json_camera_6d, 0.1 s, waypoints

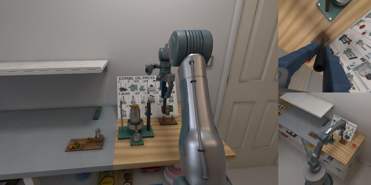R 151 22 889, 1 93 35, -58 -28 76, 17. Base. Camera 515, -1 -94 -35
{"arm": {"position": [0.151, 0.022, 0.889], "rotation": [-0.816, 0.212, -0.538, -0.578, -0.284, 0.765], "gripper": 0.017}, "base": [0.000, 0.000, 0.000]}

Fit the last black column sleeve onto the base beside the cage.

{"arm": {"position": [0.151, 0.004, 0.882], "rotation": [-0.811, 0.217, -0.544, -0.586, -0.277, 0.762], "gripper": 0.009}, "base": [0.000, 0.001, 0.000]}
